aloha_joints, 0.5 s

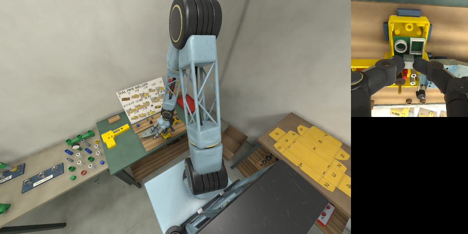R joints 20 30 13 140 -59 0 -42, 516 -30 67, 19 8 -98, -6 100 7, 10, tips 0 -19 175, 30 101 174, 0 14 178, -30 95 176. Torso joints 539. Base. Camera 6 164 876, 55 -32 -77, -51 -86 0
[0.342, 0.524, 0.233, 2.449, -1.036, 0.008, -0.732, 0.07, 0.000, -0.019, 0.175, 0.030, 0.101, 0.174, 0.000, 0.014, 0.178, -0.030, 0.095, 0.176, 0.539, 0.000, 0.000, 0.000]

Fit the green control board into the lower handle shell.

[0.219, 0.558, 0.099, 2.442, -1.019, -0.064, -0.737, 0.00, 0.000, -0.007, 0.170, 0.030, 0.107, 0.170, 0.000, -0.005, 0.169, -0.030, 0.095, 0.176, 0.539, 0.000, 0.000, 0.000]
